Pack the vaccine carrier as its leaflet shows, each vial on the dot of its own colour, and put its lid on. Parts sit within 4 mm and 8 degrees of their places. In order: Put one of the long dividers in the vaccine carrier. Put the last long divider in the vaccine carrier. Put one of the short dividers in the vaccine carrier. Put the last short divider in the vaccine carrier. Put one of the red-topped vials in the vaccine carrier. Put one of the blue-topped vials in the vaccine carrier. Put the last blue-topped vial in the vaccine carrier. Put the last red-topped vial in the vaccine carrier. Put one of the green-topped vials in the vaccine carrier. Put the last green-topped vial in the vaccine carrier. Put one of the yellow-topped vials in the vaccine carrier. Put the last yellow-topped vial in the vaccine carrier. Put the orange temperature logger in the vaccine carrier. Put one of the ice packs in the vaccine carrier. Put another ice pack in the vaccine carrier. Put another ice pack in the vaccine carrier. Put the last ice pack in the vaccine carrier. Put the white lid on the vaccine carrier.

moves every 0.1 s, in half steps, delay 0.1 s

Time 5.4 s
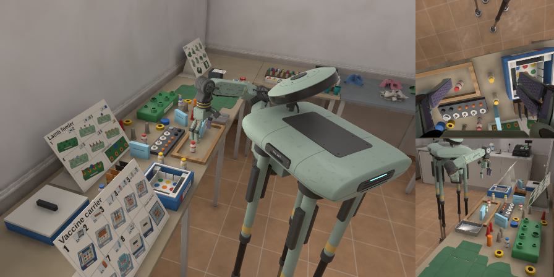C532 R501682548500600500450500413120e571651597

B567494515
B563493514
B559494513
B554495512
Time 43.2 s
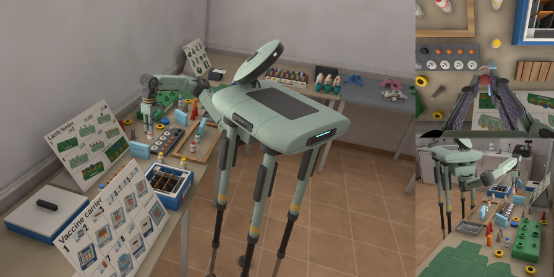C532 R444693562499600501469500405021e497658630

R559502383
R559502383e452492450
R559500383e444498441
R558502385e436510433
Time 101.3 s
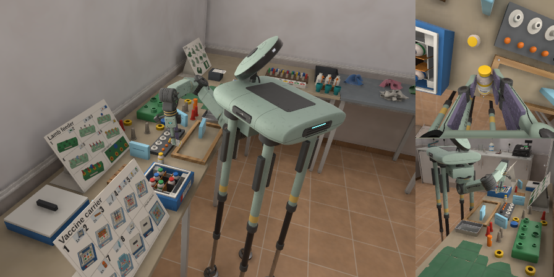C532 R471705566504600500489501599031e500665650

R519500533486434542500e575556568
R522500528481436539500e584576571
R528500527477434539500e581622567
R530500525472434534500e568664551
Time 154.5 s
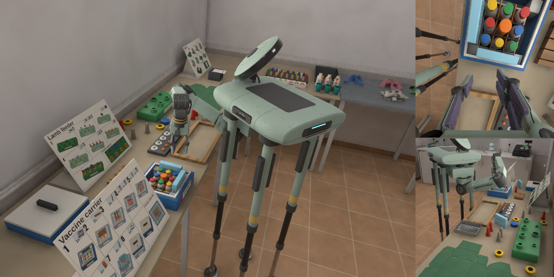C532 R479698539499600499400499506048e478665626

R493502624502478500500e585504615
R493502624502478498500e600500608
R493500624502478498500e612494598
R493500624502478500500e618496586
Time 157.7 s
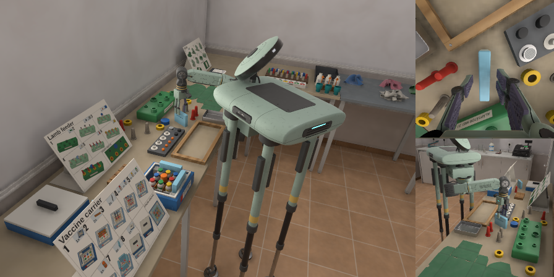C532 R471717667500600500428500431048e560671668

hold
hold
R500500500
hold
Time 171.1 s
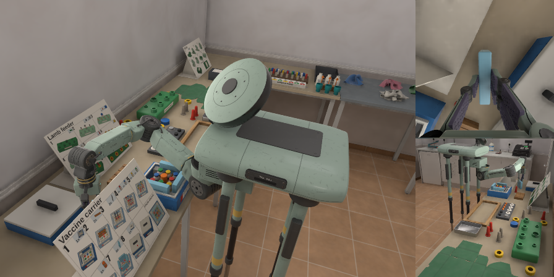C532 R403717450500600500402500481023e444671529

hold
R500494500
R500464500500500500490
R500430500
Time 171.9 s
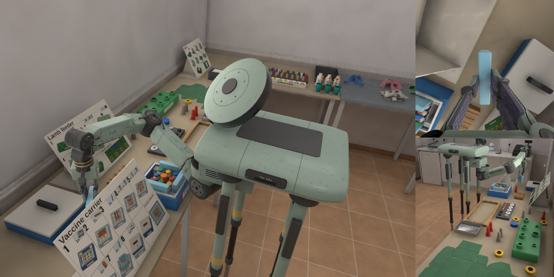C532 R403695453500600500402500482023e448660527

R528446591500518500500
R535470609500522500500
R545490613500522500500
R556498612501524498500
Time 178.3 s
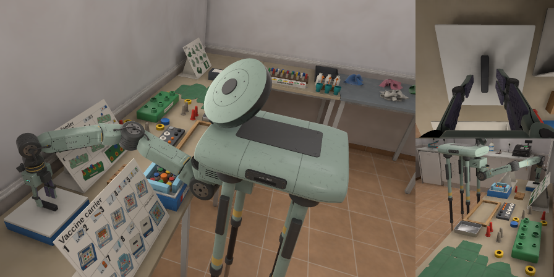C532 R355717456500600500531500595046e432666503

R500538500500500500462
R500522500
hold
hold
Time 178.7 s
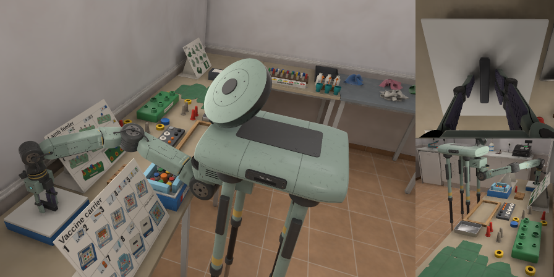C532 R356721456500600500531500595035e431668504

hold
hold
hold
hold
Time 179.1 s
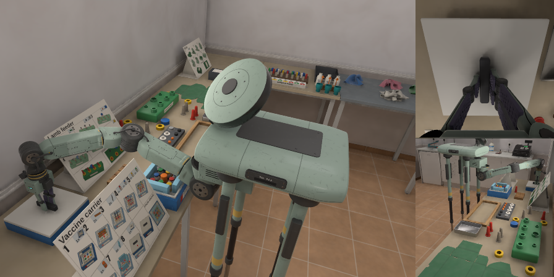C532 R355721456500600500531500595018e431668504

R500496500
R500466500
R504432500
R528414490
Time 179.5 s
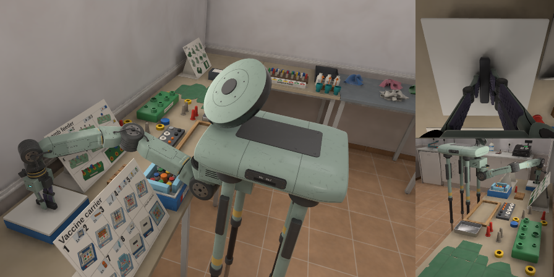C532 R356714456500600500531500595018e432665503

R556416483
R581430479e534460537
R598442480e535476550
R607452494e544478560
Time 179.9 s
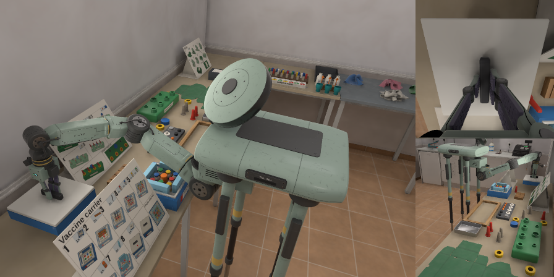C532 R371700452499600500531500595018e439657510

R607458516e545488567
R598468551e550504581
R580480583e558512586
R564490604
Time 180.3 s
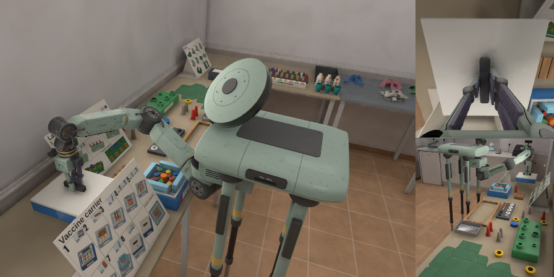C532 R391693462499600500531500595018e450657526

R553494613
R550498616
R548500615e583510569
R548500615e587508562
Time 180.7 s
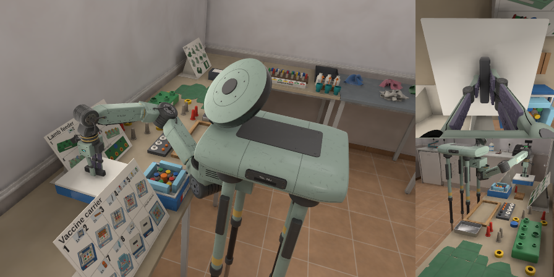C532 R401693485499600500531500595018e466659543

R545498607
R537498590
R528498567
R514498532
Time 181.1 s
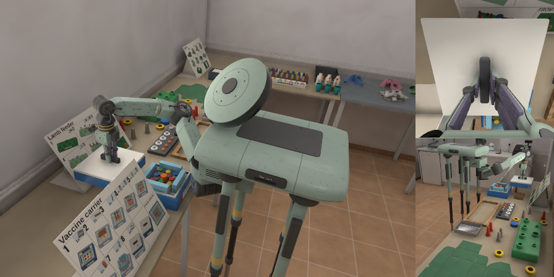C532 R409693504500600500531500595018e480662552

R504498511
hold
hold
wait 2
R520498530500474500500
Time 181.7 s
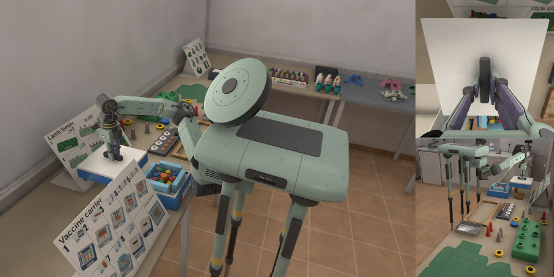C532 R410693506500600500531500595018e481662552

R539498561500446500500e558510523
R554498580500428500500e585498524
R559498576500424500500e587500520
R565498561500420500500e585502515
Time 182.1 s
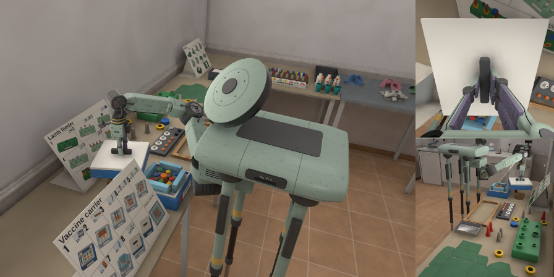C532 R421693522499600500477500597018e496664557

R570498539500422500500e583500510
R577496509501422498500e576498505
R584498488501420498500e577494499
R588500473501424498500e579490493
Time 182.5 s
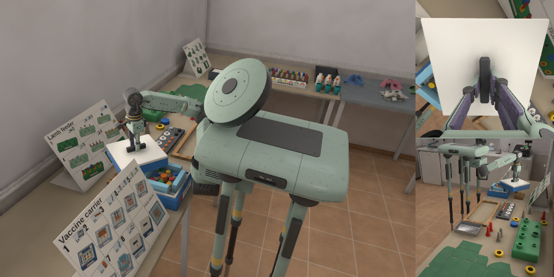C532 R435693524500600500433500574018e513664559

R588498464500432500500e573494493
R582498457500444500500e555510498
R571500457499460497500e549502493
R565502456499472497500e553488484
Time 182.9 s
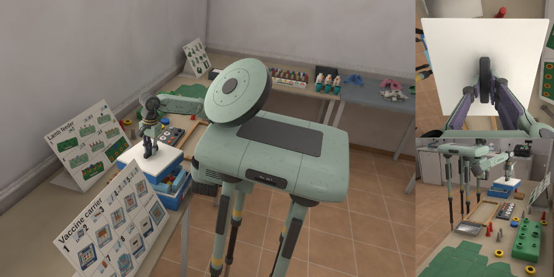C532 R452693516499600500409499541018e526664558

R560500456499482497500e548488486
R553500458500488500500e534500493
R544502465498492499500e523506497
R526500481498496499500
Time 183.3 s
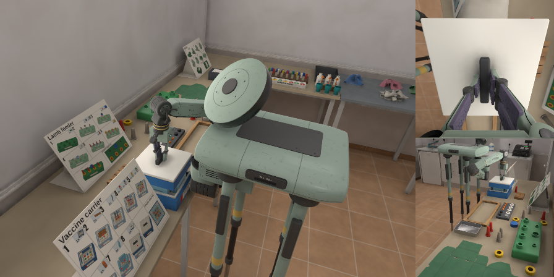C532 R464694508499600500405499531018e534663555

R509498493
hold
hold
hold
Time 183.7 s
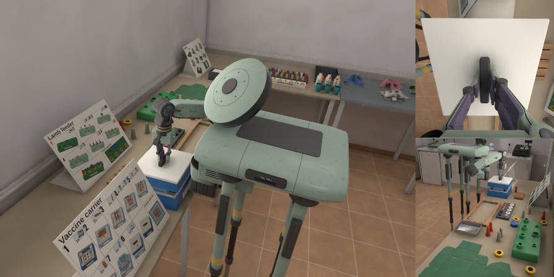C532 R465694507500600500405500530018e535664555

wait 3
R498518499
R498540499
R500548500
R500540500
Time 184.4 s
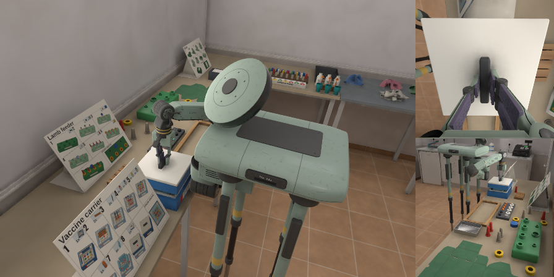C532 R465700507500600500405500530018e535667557

R500532500
R500524500
R500512500
hold
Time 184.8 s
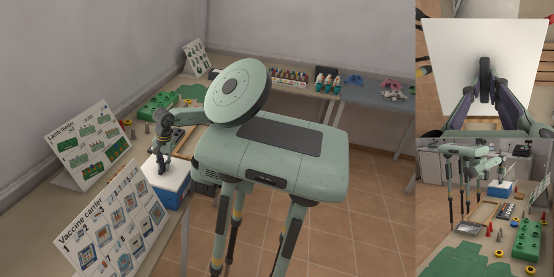C532 R465706507500600500405500530018e535670557

hold
R502506501500500500518
hold
hold
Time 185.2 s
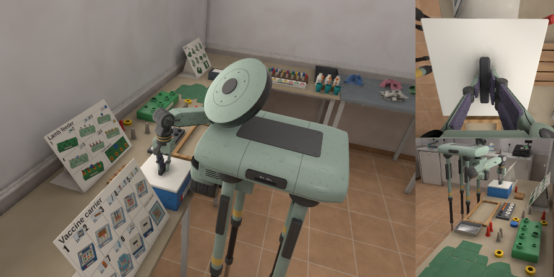C532 R465706507500600500405500530019e535670557

hold
R499506502
hold
R499492502500500500524
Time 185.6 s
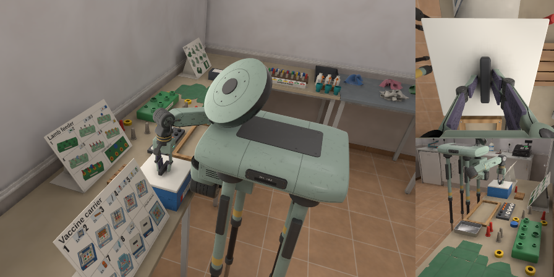C532 R465706507500600500405500530034e536670557

R499466502
R498438499
R499424497e493458486
R498420499e492456483
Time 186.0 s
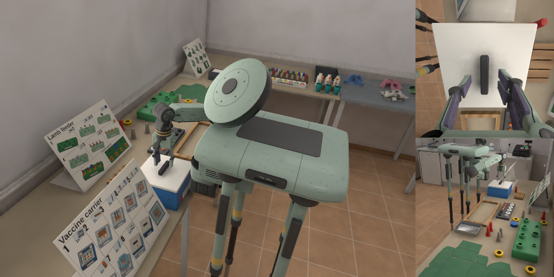C532 R465695507499600500405499530060e534665556

R500420500e490458483
R500430500e482472492
R500442500e477482499
R500464500
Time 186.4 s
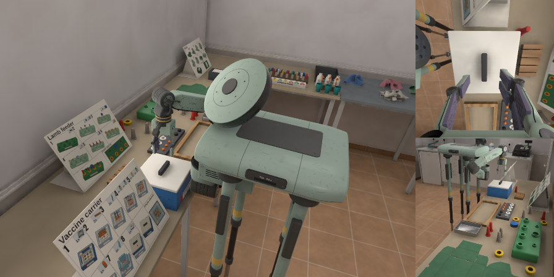C532 R464679507499600500405499530060e531658554

R500484500
hold
hold
hold
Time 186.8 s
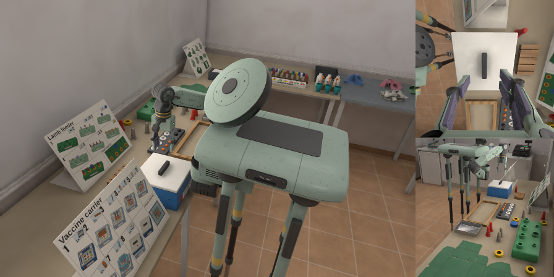C532 R465678507500600500405500530060e531658554

hold
hold
hold
hold
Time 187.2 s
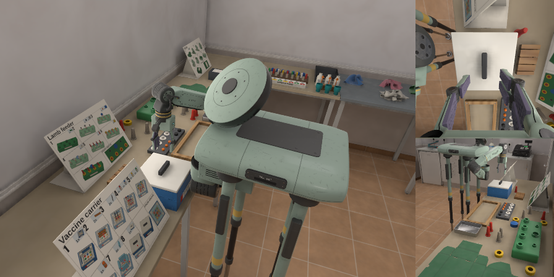C532 R465678507500600500405500530060e530657554

hold
hold
hold
hold
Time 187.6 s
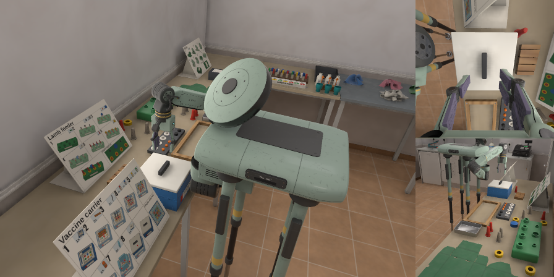C532 R465678507500600500405500530060e530657554

done
